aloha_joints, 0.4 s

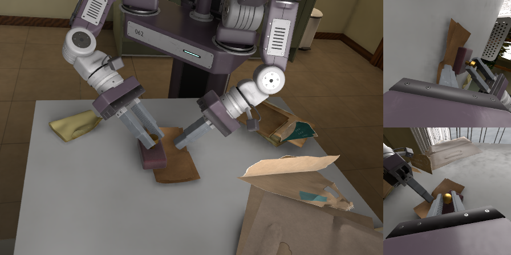R joints -21 71 49 66 58 74, 539 215 57, -1 82 -57, 100 2 1, 27. L joints 35 43 117 81 46 -62, 470 251 19, 51 -50 -70, 50 -49 72, 0. Torso joints 511. Camera 1051 521 559, -73 -31 -61, -49 86 16
[0.614, 0.742, 2.049, 1.409, 0.796, -1.084, 0.00, -0.372, 1.231, 0.857, 1.144, 1.008, 1.284, 0.25, 0.511]

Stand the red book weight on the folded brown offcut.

[0.615, 0.745, 2.055, 1.420, 0.795, -1.099, 0.00, -0.379, 1.194, 0.879, 1.134, 1.010, 1.309, 0.00, 0.511]
